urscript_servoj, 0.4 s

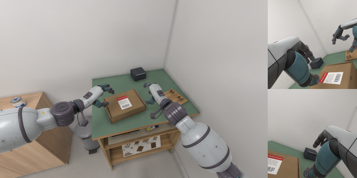R joints 16 33 -24 124 0 -39 44, 648 -111 1032, 62 31 -72, 74 7 67, 53, tips 21 8 153, 21 108 155, 8 54 93. L joints 61 66 -80 124 -27 -22 100, 609 121 1049, 50 -45 -74, -63 39 -67, 50, tips 22 -23 153, 30 -93 155, 6 -93 155. Torso joints 560. Base. Head -3 42. Camera 123 -4 1547, 74 -4 -67, -5 -100 0
servoj([0.2766, 0.5736, -0.4171, 2.1693, -0.0036, -0.6783, 0.7740]) # right
rq_move(142) # right
set_thumb([0.021, 0.008, 0.153]) # right
set_index([0.021, 0.108, 0.155]) # right
set_middle([0.008, 0.054, 0.093]) # right
servoj([1.0699, 1.1601, -1.3997, 2.1720, -0.4669, -0.3774, 1.7409]) # left
rq_move(148) # left
set_thumb([0.022, -0.023, 0.153]) # left
set_index([0.030, -0.093, 0.155]) # left
set_middle([0.006, -0.093, 0.155]) # left
set_torso([0.560])
set_base([0.000, 0.000, 0.0000])
set_head([-0.0512, 0.7317])

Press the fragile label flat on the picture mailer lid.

halt
